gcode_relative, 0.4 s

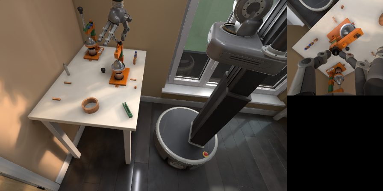R 664 23 1027, 0 0 -100, 43 90 0, 23, tips 0 -24 176, 30 125 157, 0 22 178, -30 124 158. Base. Camera 254 767 1426, 18 -65 -74, -93 -35 8

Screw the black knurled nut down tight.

G91 G1 X0.6 Y0.5 Z-8.1 A0.1 B-0.1 C-5.9 S0.7
M100 (thumb) 0.0 4.5 -2.3
M100 (index) 0.0 -5.4 4.1
M100 (middle) 0.0 -6.5 -2.3
M100 (ring) 0.0 -8.6 5.7
